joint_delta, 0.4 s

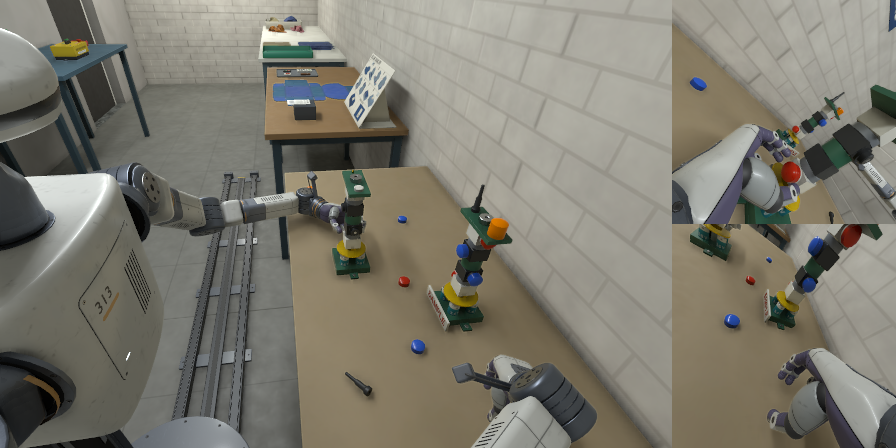R joints 74 23 -75 55 94 -57 -36, 705 -99 47, 0 0 -100, 50 86 0, 44, tips 15 17 124, 24 76 125, 6 76 126, -10 40 66, -22 39 60. L joints 11 46 2 64 138 -73 -5, 532 396 86, -1 -100 3, -100 1 0, 38, tips 15 -20 124, 23 -73 125, 6 -74 125, -10 -40 66, -21 -39 59. Torso joints 577. Base. Camera 354 -366 669, 15 80 -59, 99 -16 3

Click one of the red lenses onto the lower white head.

R500500500499500500499499t500500500i500500500m500500500r500500500l500500500 L493496500515496512503489t500496500i500507500m500508500r500500500l500500500 B500500500
